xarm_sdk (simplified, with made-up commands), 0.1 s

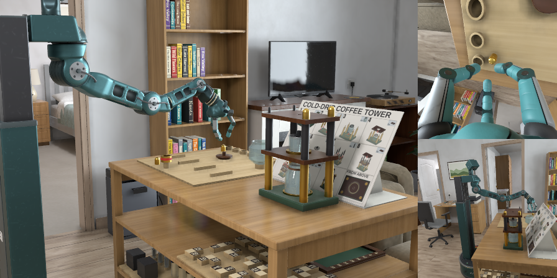R 763 94 897, 25 8 -97, -86 48 -18, 32, tips 0 -24 153, 21 12 152, -21 12 152. Base. Camera -478 -1707 1273, 54 82 -18, 84 -55 -1
arm.set_servo_cartesian([763.3, 93.7, 896.8, -169.5, 10.7, -117.4])
arm.set_gripper_position(182)
arm.move_thumb(0.0, -24.2, 152.5)
arm.move_index(21.0, 12.1, 152.2)
arm.move_middle(-20.8, 12.0, 152.4)
base.move(0.0, 0.0, 0.0)

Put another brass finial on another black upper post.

arm.set_servo_cartesian([762.9, 90.4, 893.2, -169.5, 10.7, -117.4])
arm.set_gripper_position(183)
arm.move_thumb(0.0, -23.5, 151.7)
arm.move_index(21.0, 12.6, 152.3)
arm.move_middle(-21.2, 12.8, 152.6)
